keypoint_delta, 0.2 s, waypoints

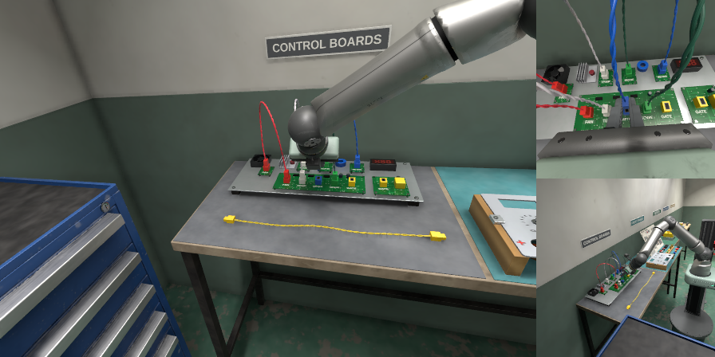R 101 341 664, 19 71 68, 97 -1 -25, 11. Base. Camera 438, -5 49 87, 100 10 0

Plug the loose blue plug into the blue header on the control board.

R501518499510501496489501502 B500500500
